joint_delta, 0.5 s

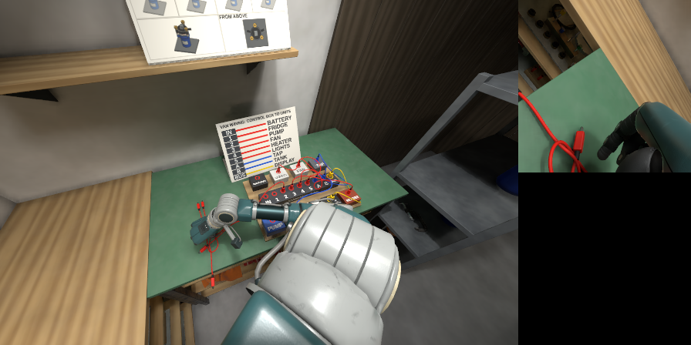R joints -5 41 -21 118 46 -57 -41, 404 -142 854, 23 -11 -97, 41 91 -1, 7, tips 15 31 125, 16 63 125, 7 44 74, -10 40 66, -21 39 59. Torso joints 803. Base. Head -54 49. Camera 98 -67 1522, 39 -53 -76, -80 -59 0

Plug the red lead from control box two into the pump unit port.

R494497495485498518489499t499500500i499500500m500500500r500500500l500500500 B500500500
